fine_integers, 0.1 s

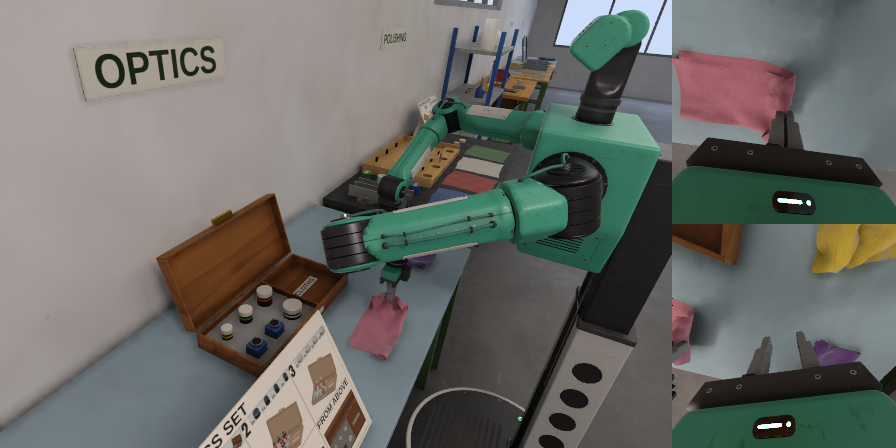R 515 -88 117, 1 0 -100, 50 -87 0, 36. L 412 93 67, -1 0 -100, 1 -100 0, 2. Base. Camera 155 1039 829, 38 -79 -48, -88 -46 6
51492,-8761,11719,-30318,-8137,-138,3640,41160,9302,6703,31400,109,-85,229,0,0,0

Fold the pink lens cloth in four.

51496,-8747,11717,-30320,-8137,-136,3640,41156,9108,6628,31381,113,-82,5,1,10,-2
